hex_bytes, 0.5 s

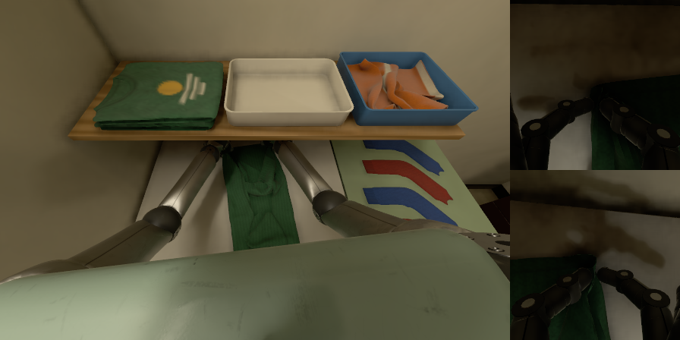R 85 736 608, 3 88 48, 98 -11 15, 5, tips 0 -12 143, 23 92 136, 0 10 145, -23 92 137. L -166 738 565, -11 88 46, 99 12 1, 5, tips 0 14 143, 23 -92 138, 0 -9 144, -23 -95 135. Base. Head -6 59. Camera 1512, 0 86 52, 100 0 0

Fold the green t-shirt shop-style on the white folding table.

80183180B83A80381DBAF8007EC8068008447CC80080A7FD80082C7E07F27D08007CA7F97E2B8A80080B8088008108088007FF7FA8007EA7EE800800800800800
